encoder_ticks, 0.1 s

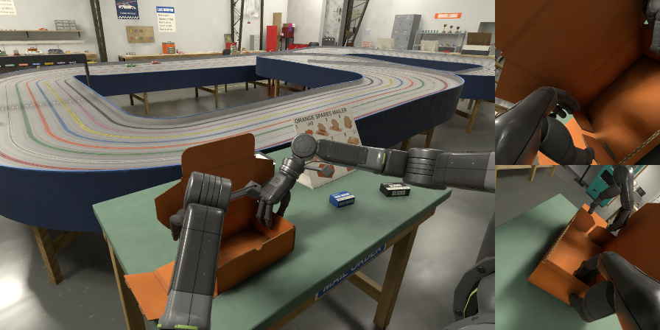R joints 64 33 -61 73 96 -71 -58, 533 -123 50, 1 4 -100, 5 100 4, 10, tips 15 38 122, 24 62 124, 6 62 124, -10 43 56, -22 42 51. L joints 44 20 -35 102 24 -90 28, 537 109 86, 0 0 -100, -98 20 0, 66, tips 15 -7 124, 21 -88 125, 5 -89 125, -13 -89 122, -28 -91 109. Torso joints 278. Base. Camera 64 376 534, 69 -59 -42, -65 -76 1
2780,2423,1352,2881,3145,1239,1384,10,15,38,122,24,62,124,6,62,124,-10,43,56,-22,42,51,2550,2274,1645,3211,2324,1025,2371,66,15,-7,124,21,-88,125,5,-89,125,-13,-89,122,-28,-91,109,278,0,0,2048

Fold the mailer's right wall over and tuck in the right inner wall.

2773,2412,1342,2868,3129,1246,1381,0,19,65,109,21,47,118,5,47,117,-10,43,55,-22,42,51,2541,2275,1642,3205,2323,1034,2370,76,17,0,124,21,-87,125,4,-94,125,-13,-88,122,-28,-90,109,277,0,0,2048
